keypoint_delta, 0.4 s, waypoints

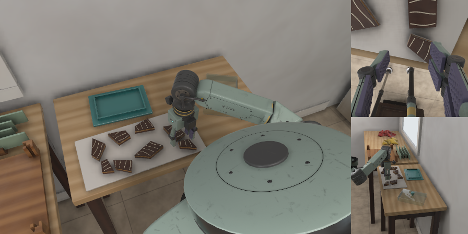R 36 807 564, -1 100 0, 82 0 58, 58. Base. Camera 888, 1 78 63, 100 -2 0

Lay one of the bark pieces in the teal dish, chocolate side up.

R516511507502501501503500500 B500500500
